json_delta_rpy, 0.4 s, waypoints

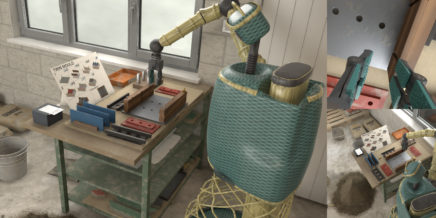R 756 -231 885, 0 0 -100, 98 19 0, 40. Base. Camera -481 1338 1654, 54 -72 -43, -79 -61 5

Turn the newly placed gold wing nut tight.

{"arm": {"position": {"x": 38.9, "y": 14.1, "z": -1.4}, "rotation": {"roll": 0.2, "pitch": 0.2, "yaw": 0.1}}, "base": {"forward": -0.1, "left": 0.0, "turn_left": -0.1}}
